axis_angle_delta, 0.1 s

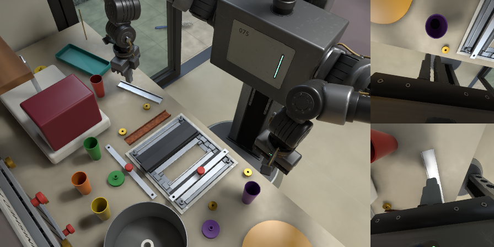R 376 -356 63, 0 0 -100, -97 -23 0, 0. L 395 224 122, 0 0 -100, -11 -99 0, 8. Base. Camera 855 281 886, -46 -35 -82, -64 77 3

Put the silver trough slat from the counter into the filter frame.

right position: -0.1 0.0 -2.7; rotation: 0.35 0.40 0.85 0.1; gripper: 0.2
left position: 0.0 0.0 0.0; gripper: 0.9
base: 0.0 0.0 0.0
